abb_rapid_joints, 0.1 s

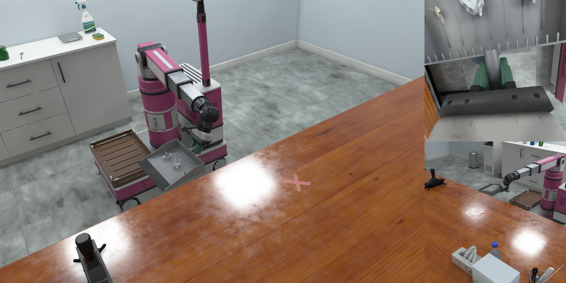R joints -85 89 123 151 -30 -85 -97, 109 815 741, 50 2 -87, 5 -100 1, 22. Camera 693 2001 1703, -41 -71 -57, -84 53 -6
MoveAbsJ [-84.5,88.7,122.6,151.3,-29.8,-85.0,-96.5], vmax, fine, tool0;
g_MoveTo 21.8;

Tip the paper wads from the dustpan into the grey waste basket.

MoveAbsJ [-86.6,85.1,114.2,142.5,-30.4,-80.5,-97.3], vmax, fine, tool0;
g_MoveTo 0.0;
